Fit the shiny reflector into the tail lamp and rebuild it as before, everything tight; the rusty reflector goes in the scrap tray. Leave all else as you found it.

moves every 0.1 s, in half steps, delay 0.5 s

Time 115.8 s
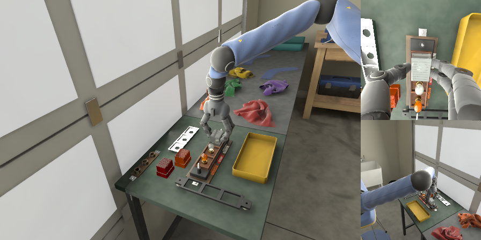C530 R528645459501600498588498453041t500467677i515531679m485531678e629524478

R501428497i500488497m500490497
R500410500t500514496m500489497e513460479
R492422511e506464478
R484450529
R469494556
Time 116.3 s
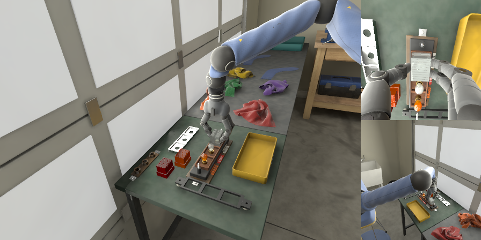C530 R528643459501600498588498453038t500468677i515529678m485529678e630523478

R460530575
R455560584
R458576581e450550512
R466584567e455552514
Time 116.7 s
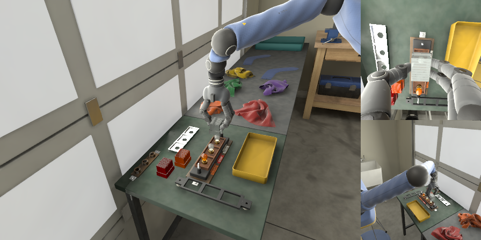C530 R527627460501600498588499453038t500469677i515529678m485529678e633516474

R476580548e463552516
R487562526
R495544507e490544519
R499524498e498542522
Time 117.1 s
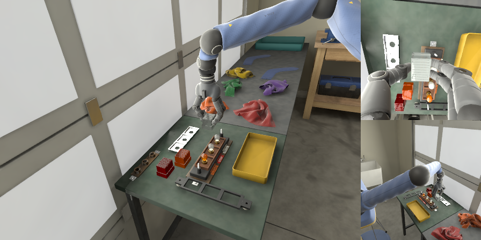C530 R519632475502600498588498453038t500469677i515529678m485529678e626520474

R501514497e499536519
hold
hold
hold
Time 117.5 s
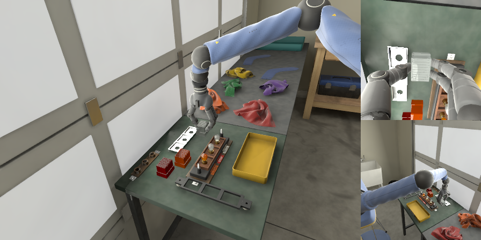C530 R514649486502600498588497453038t500469677i515529678m485529678e618529477

hold
R501498497t500511497i500491498m500492498
Rt500504499i500497499m500497499
R501498497t500499500i500501500m500501500
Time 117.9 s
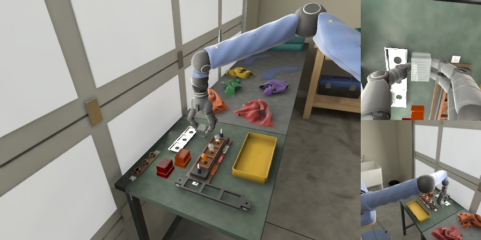C530 R514653487501600498588498453038t500469677i515529678m485529678e618535480

Rt500498500i500502500m500502500
Rt500497500i500503500m500503500
R499496498t500496500i500504500m500504500
R501482497
R501466497i500503500
R501460497
R501462497
R501474497
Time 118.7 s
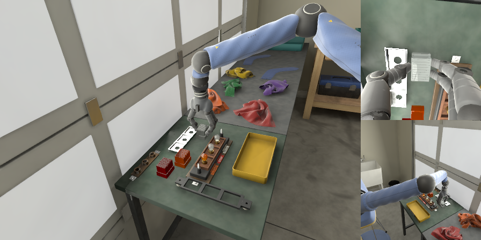C530 R513653486501600499588498453043t500466677i515531678m485532678e618535480

R499482498
hold
R501494497
hold
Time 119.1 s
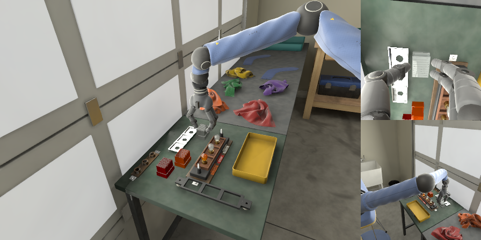C530 R513648486501600499588499453049t500463677i515535678m485535678e619533479

hold
R502482495500504500500t500504500i500495500m500496500
R505466488500510500500t500505500i500494500m500495500
R517450470502526499500t500505500i500494500m500495500
